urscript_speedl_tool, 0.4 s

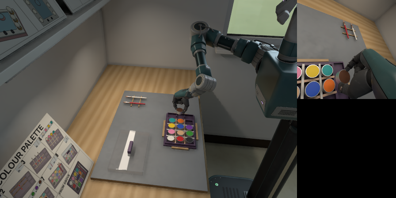R 168 698 909, -1 100 0, -73 -1 68, 18, tips 15 24 124, 14 69 125, 7 45 63, -10 43 56, -22 42 51. Base. Camera 798, 1 57 82, 100 -1 0

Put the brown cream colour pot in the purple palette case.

speedl(in_tool([-0.036, -0.107, 0.066, 0.00, -0.01, 0.32]), a=5)
rq_move(249)
set_thumb([0.000, 0.000, 0.000])
set_index([0.000, 0.000, 0.000])
set_middle([0.000, 0.000, 0.000])
set_ring([0.000, 0.000, 0.000])
set_little([0.000, 0.000, 0.000])
set_base([0.000, 0.000, 0.000])
